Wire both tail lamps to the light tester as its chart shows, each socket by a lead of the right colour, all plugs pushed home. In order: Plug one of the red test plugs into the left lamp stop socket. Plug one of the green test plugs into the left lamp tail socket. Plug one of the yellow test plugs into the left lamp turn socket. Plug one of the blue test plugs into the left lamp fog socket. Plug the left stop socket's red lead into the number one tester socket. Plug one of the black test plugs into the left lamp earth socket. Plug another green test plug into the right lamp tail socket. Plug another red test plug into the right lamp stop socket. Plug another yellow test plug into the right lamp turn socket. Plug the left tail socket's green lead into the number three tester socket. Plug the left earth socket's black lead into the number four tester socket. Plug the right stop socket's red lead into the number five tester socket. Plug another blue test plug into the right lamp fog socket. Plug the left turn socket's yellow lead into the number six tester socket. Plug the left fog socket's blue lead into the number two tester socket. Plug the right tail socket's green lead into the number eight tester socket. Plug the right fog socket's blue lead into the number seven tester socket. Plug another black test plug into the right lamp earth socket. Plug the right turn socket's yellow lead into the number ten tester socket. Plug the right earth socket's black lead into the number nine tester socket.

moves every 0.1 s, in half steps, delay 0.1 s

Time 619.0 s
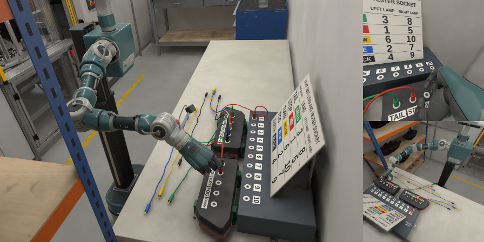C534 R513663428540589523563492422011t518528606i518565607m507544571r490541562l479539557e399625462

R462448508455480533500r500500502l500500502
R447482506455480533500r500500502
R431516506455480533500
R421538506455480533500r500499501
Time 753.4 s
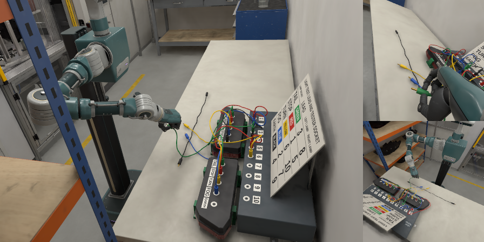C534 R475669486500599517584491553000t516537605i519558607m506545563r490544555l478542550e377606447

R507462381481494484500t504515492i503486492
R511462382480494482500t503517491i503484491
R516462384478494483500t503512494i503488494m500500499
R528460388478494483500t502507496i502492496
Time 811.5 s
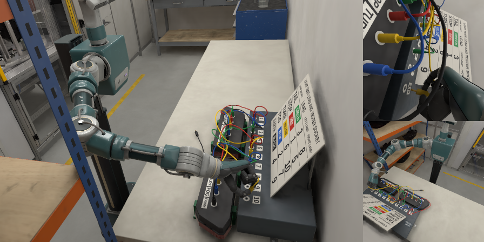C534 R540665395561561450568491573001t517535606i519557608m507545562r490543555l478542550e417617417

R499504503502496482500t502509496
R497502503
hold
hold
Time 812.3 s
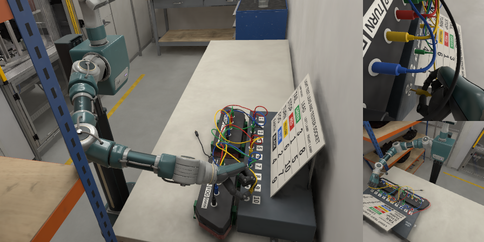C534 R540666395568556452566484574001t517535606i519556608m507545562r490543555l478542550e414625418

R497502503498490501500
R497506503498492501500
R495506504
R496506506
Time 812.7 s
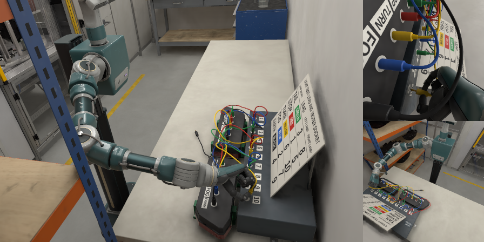C534 R540667395570556455562485577001t517535606i519556608m507545562r490543555l478542550e415626419

R496506506
R494504507
R492500507
R488502509t502510495
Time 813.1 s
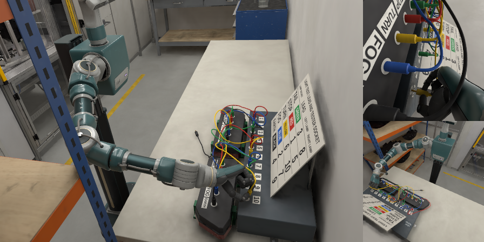C534 R540668396570556455562485577001t517535606i519557608m507545562r490543555l478542550e414627419

R489506511501500502500t502512494i501489493
R492506507504500505500t503514493i502487492e504494499
R496506506505498507500t503516491i503485491e511492500
R498506505506498509500t504517490i504484490
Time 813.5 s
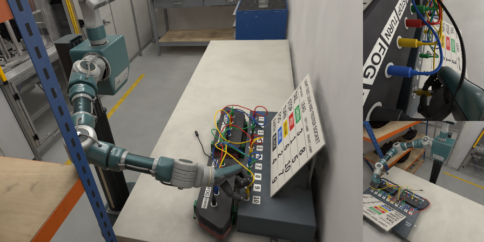C534 R538669397569558456562485577001t516535606i518556608m507545562r490543555l478542550e413626418

R498508505506498509500t504519488i504483488
R498508505
R496510506
R496512506t505519489i504483489
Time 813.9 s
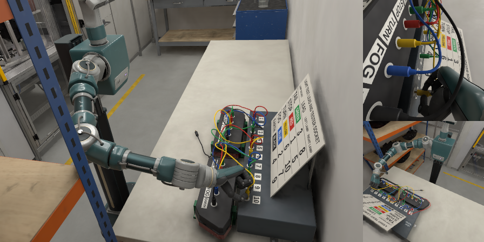C534 R538670397567561458562485577001t515535606i519556608m507545562r490543555l478542550e415625418

R498516505
R498516505
R498520505
R497522503
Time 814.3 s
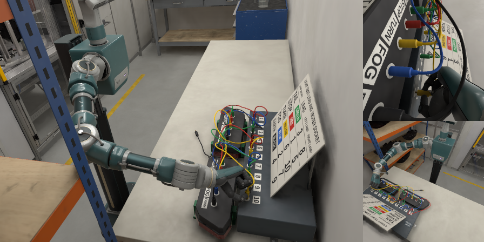C534 R538671397567561458562485577000t514536606i519556608m507545562r490543555l478542550e415626419

R497524503
R497524503
hold
hold
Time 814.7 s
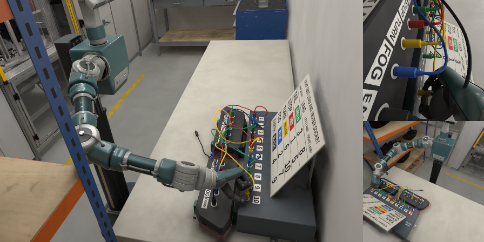C534 R538672397567561458562484577000t514536606i519556607m507545562r490543555l478542550e415627419

R497506503t506516491i503485491m500499501r500500501l500500501
R497500503500500500500t505507496i502494496m500499505r500498504
R497498503t504497500i500505500m500499507r500498508l501498504
Rt503493501i498509500m500498509r500498506l501498505
R498498505t503492502i498509500m499499508r500499505
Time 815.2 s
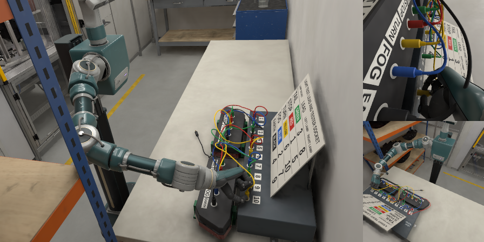C534 R538672397567561458562484577002t516534606i519559607m507544568r490541561l478540553e415627419

R498494505501500502500t501494501m499500503r500500504
R484484513508498510500t500498500i499502501m500500503r500500504l500500502
R468470521517496521500t500501499m500501503r500500505
R459454527526492533500i500499500m500500502r500500503l500500502
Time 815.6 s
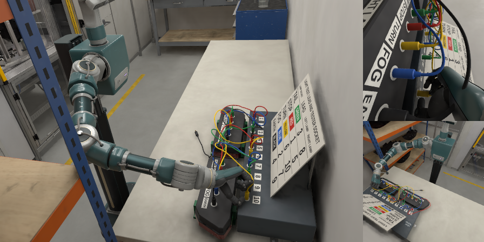C534 R537671398566564460562484577012t518527607i517566607m506543573r490540565l478540556e414625418

R460438524533492541500r501500500
R467424524537494545500r500500498l500500501e528446500
R473412530537498544500l501500501
R478410552531504535500l501499501
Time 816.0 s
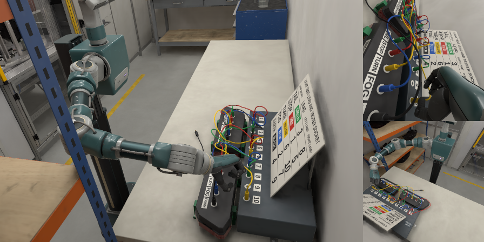C534 R528661404547586480562484577011t518528606i517566608m506543575r490540567l478540558e415614416

R475424579527512526500
R472456604523516521500
R469488618520516518500
R470510626519514516500e476492494
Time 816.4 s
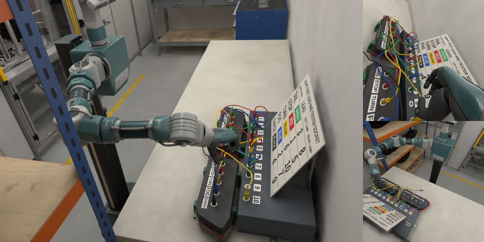C534 R523646419528596497571482568011t518529606i517566608m506543574r490540566l479539559e413607416

R470516626519514516500
R470516626519514516500
R470516624519516516500
R470514624519516516500
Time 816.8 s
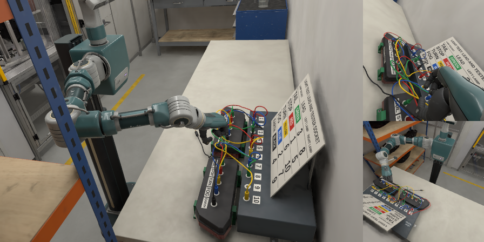C534 R516650449515598509581483557011t518529606i517566608m506543574r490540566l479539559e409606415

R470514624519514516500e511496500
R468516625519514516500e518496502
R468516625519516516500e524496506
R468516625519516516500e533498506
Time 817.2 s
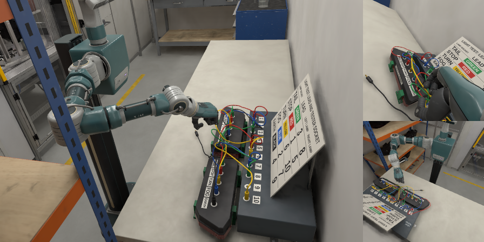C534 R510653472507598520587485547011t518529606i517566608m506543574r490540566l479539559e411605415

R471518621519514516500e542500509
R470530615522516517500
R473546605522516517500
R479568577520516518500
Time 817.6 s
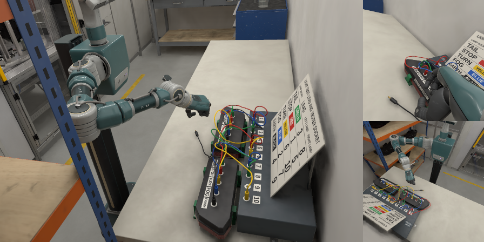C534 R503657498498594533593489535011t518529606i517566608m506543574r490540566l479539559e420605417

R488586546519516516500
R495598519516514513500
R496598506515512511500
R498590501510508509500
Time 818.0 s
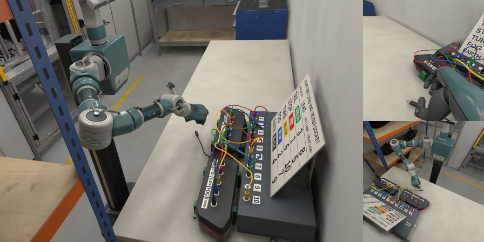C534 R500677509491587548597497523011t518529606i517566608m506543574r490540566l479539559e427618420

R500574500506506504500e506532509
R499544503
hold
hold
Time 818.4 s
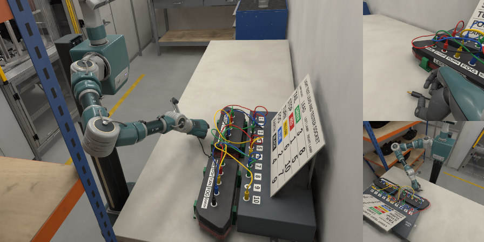C534 R500690509490585552598499520011t518529606i517566608m506543574r490540566l479539559e428622422

R498498501
R500502504t499501500i500498500
R500516515t499502499i500498499m500500499
R498532527500498500500t500501500i500498500m500501500
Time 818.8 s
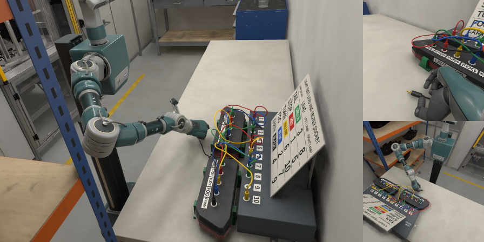C534 R500690509490585552598499519010t518529606i517565608m506543574r490540566l479539559e428623422

R497536525t500502499i500498499m500500499
R498532516t500500501i500500501m500500501
R497518508
hold
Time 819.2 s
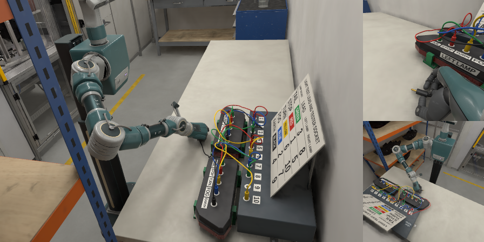C534 R500697513490585552598499520008t517531606i518564607m506543574r490540566l479539559e430628424

hold
Rt500501500i500498500
Rt500504500i500495500
hold
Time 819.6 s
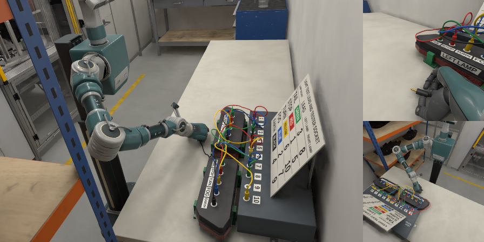C534 R500697514490585552598499520007t518531606i518563607m506543575r490540566l479539559e430629424

Ri501496500
Rt499502500i500496500
Rt500500499i501498499m500501500
Rt500508496i501491496m500500498r500500498l500501498
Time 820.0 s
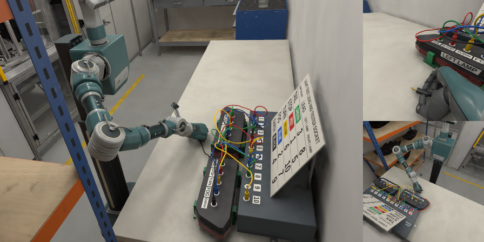C534 R500697514490585552598499520002t518534606i518559608m506543574r490540566l479539559e430629424

Rt501515492i503485491m500500497r500500497
R496504501t502517491i503484490m500500497l501500497
Rt502517491i503484491m500500497r500500497l501501498
Rm500500497r500500497l501501498
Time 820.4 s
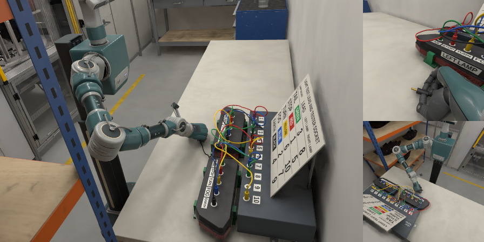C534 R500697514490585552598499520000t518536605i519557606m506543571r490540564l479539557e430629424

Rm500500497l500500498
Rm500500497r500500497l500500498
hold
R498502501m500500497r500501497l500501498
R496492501
R497478503i503484490m500500497r500501498l500501498
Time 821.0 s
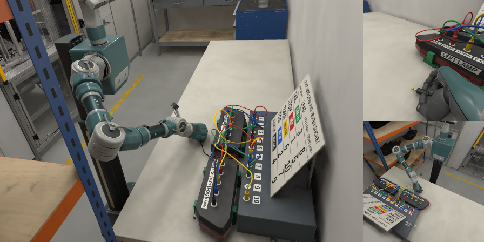C534 R500697514490585552598499520000t518536605i519557607m506543567r490540559l479540553e430629424

R499464503t502515492i502485491m500501498r500501498l500501498
R499462503t501510494i501489494m500501498r500501498
R499474503t501507497i501493497m500501498
Rr500501499
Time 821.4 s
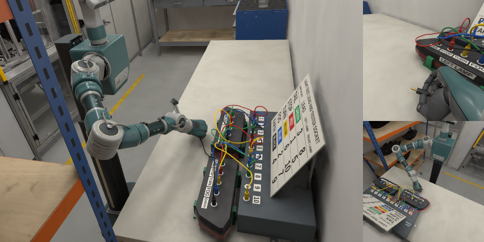C534 R500690514490585552598499520000t518535605i518557607m506544563r490542556l478542551e429625423

Rm500501499
Ri502492495r499501499
hold
hold
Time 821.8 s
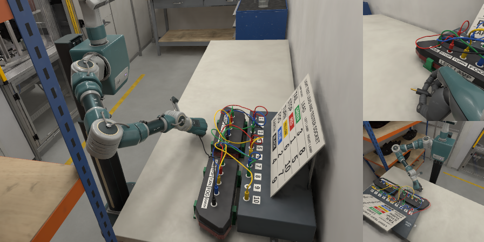C534 R500690514490585552598499520001t518535606i519557608m506545562r490542556l478542551e429625423

R498500501
R498502501
hold
hold
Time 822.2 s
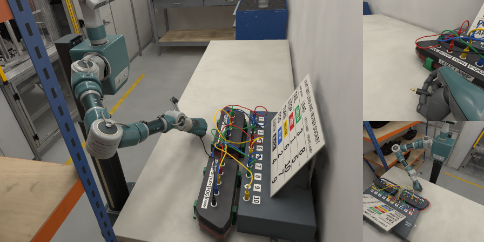C534 R500690513490585552598499520001t518535606i519557608m506545562r489543556l478542551e429625423

hold
R496444491490492491500e492456486
R492392473480486482500
R482384445473482476500t501509496m500500501
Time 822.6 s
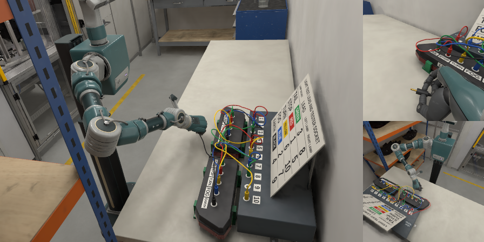C534 R500683511492587548597496524001t518535606i519557608m506545562r489543556l478542551e429622422

R475410420473480474500t501511494i501490494
R474434396473480476500t502512493i502488493
R471454384474480478500t502514492i502487492
R470466381476480477500t502515492i503485491
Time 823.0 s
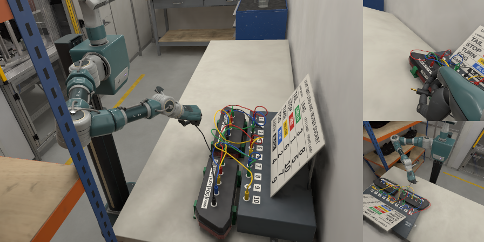C534 R495665488505596527590484540001t518535605i519557607m506545563r489543556l478542551e407607415

R469470379476480477500t502517490i503484489
R471470378476482477500
R473470377476482477500
R477470378473480476500i502484490
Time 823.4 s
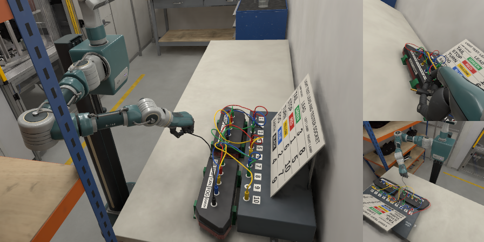C534 R489659461519598512581478554000t517536605i520556607m506545563r489543556l478542551e384606415

R484468379473480474500
R501468379470478473500
R520466382469478471500t503513493i502488493m500500499r500501500
R548464393469478471500t502508496i501492496r500501499
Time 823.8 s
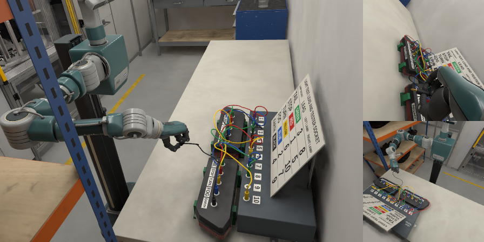C534 R490652434537593496567476570000t517536605i519557607m506545563r489543556l478542551e376606417

R571466409467478472500t502507497i501493497
R597468431467478472500t501508496i501492496
R611472449470480473500t502511495i502490494r500500501
R618472462473482474500t502512494i503488493
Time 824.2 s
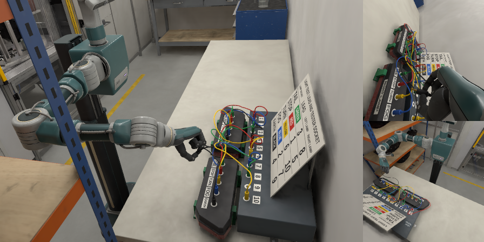C534 R506645418554583485553481583001t518535605i518557608m506545562r490543555l478542551e386606415

R619476470473482476500t502514493i503487492m500500501
R614492474473482474500t502516492i503486491
R599512478474482474500t502517490i503484489
R558540488480488482500i504484489
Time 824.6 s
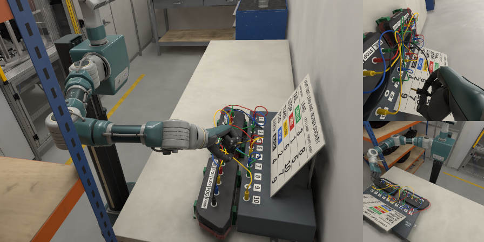C534 R532642411570569479538489592000t517536605i519557608m506545563r490543556l478542551e409608415

R518556497487494490500e519506505
R496540501493498494500e504500500
Rt502513494i502488493m500500499r500500499
Rt502508496i502492495
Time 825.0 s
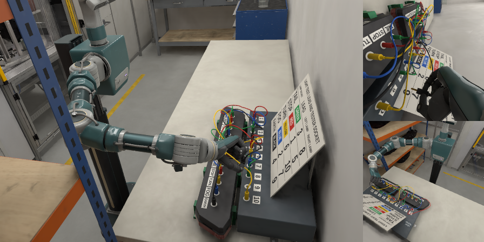C534 R537650409575562478533494594000t517536605i519557607m506545563r490543556l478542551e416610416

Rt501507497i500493496
hold
Rt502507497
R500496504
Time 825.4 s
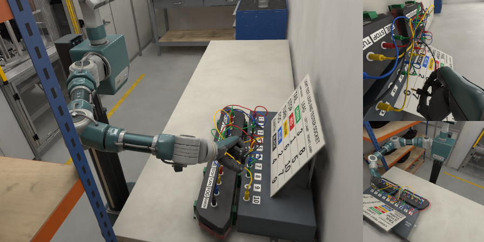C534 R537650409575562478533494594001t517535606i518557607m506545562r490543556l478542551e416610416

hold
hold
hold
R500518504
R501538508
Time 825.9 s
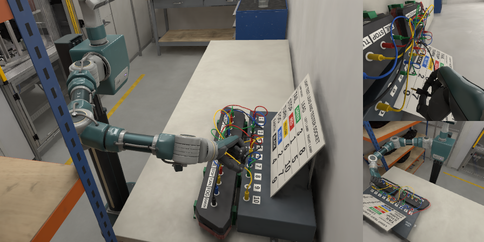C534 R537650409575562478533494594001t518535606i519557607m506545562r490543556l478542551e416610416

R502550506
R501548504e511540506
R501544502e509542507
R503538503
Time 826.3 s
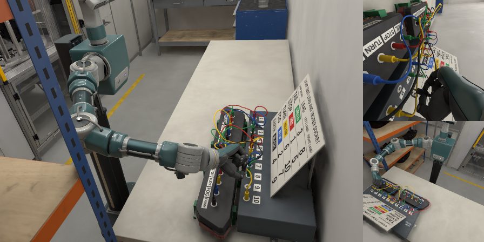C534 R538659410575562478533494594001t518535606i519557607m506545562r490543556l478542551e417616417

R512522502
R520510501
R523502499
R522502500e529518514
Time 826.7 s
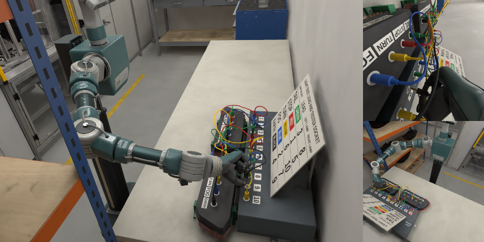C534 R540666409575562478533494594001t518535606i519557607m506545562r490543556l478542551e421620419

R512500502
hold
hold
hold
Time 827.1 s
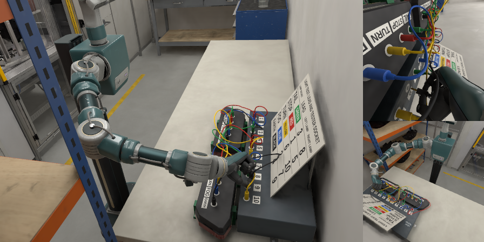C534 R544666409575562478533494594001t518535606i519557607m506545562r490543556l478542551e424622420

hold
R501502502
R503504501
R501508502
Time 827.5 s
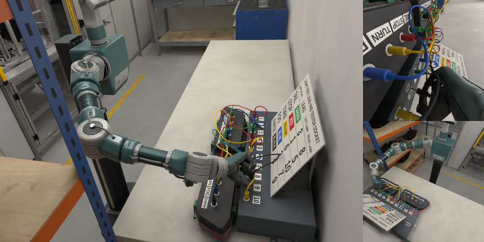C534 R544667409575562478533494594001t518535606i519557607m506545562r490543556l478542551e425623421

R497508503
R495508504
R495508504
R493504505
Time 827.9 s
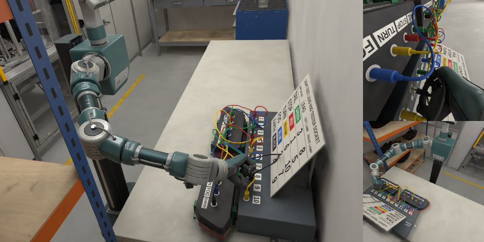C534 R544669409575562478533494594001t518535606i519557607m506545562r490543556l478542551e425623421

R491502506
R490504508t501510495i502490495m500500501
R490508508t501512494i502489494
R491510506t502514493i503487493
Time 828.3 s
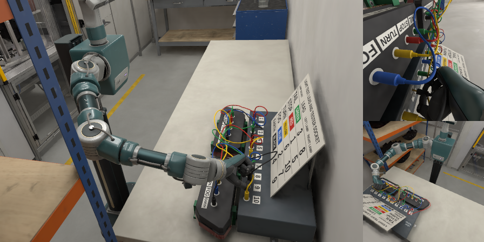C534 R542669410575562477533494594001t517535606i519557607m506545562r490543556l478542551e423624420

R495512504t503516492i503486492
R497514503t503517490i503484490
R498512505t504518490i504483490
R498516505
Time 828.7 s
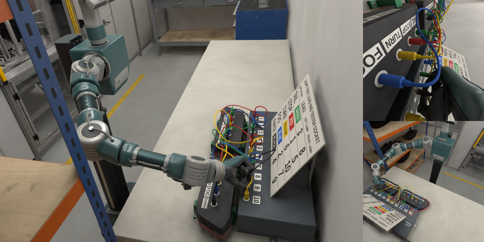C534 R542670410576561478533494594001t516535606i519557607m506545563r490543556l478542551e423625420

R497518503t504518490
R497520503
R499522503
R500524504
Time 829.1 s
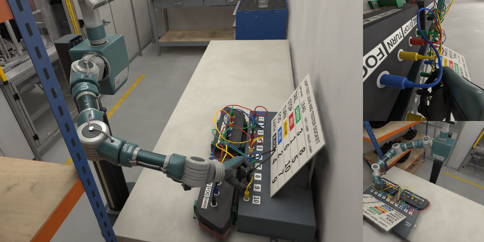C534 R542671410576561478533493594000t516536605i519557607m506545563r490543556l478542551e423625421

R499526503e505520507
R499526503
hold
hold
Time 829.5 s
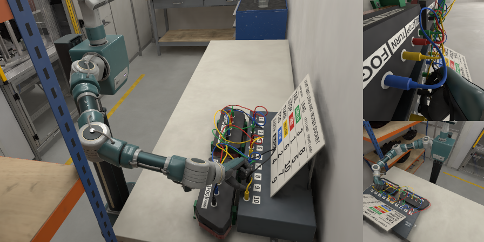C534 R542672410576561478533493594000t515536605i519557607m506545563r490543556l478542551e423627421

R497516503
R499508503t504515492i503486492m500499501r500500501l500500501
R499500503500500500500t503506498i501495497m500499505r500497503l501498503
R499498503t502496501i499506500m500498508r500497506l501497505
Rt502493503i499509501m500499506r500498509l501498507
Rt501492503i499509501r500500508l500499506
